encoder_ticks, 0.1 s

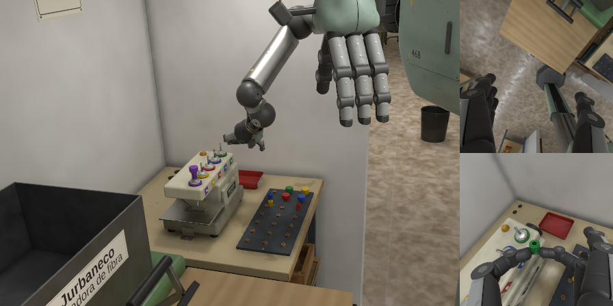R joints 78 62 -117 99 -82 -58 -42, 451 -588 233, 21 -75 -62, -98 -14 -16, 10, tips 0 -16 129, 23 82 143, 0 11 131, -23 82 143. L joints -17 140 38 112 -78 47 -128, 443 301 623, 0 0 -100, 0 -100 0, 126, tips 0 76 145, 23 -74 147, 0 -74 147, -23 -74 147. Torso joints 923. Base. Camera 678 895 803, -12 -92 -37, -99 16 -7
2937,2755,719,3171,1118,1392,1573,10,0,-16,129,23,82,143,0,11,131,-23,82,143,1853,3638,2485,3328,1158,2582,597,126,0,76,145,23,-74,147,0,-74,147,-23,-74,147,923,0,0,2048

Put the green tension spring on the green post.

3007,2626,549,3070,1094,1434,1632,0,0,-13,127,23,82,143,0,6,129,-23,82,142,1853,3638,2484,3326,1157,2583,595,126,0,76,145,23,-74,147,0,-74,147,-23,-74,147,923,0,0,2048
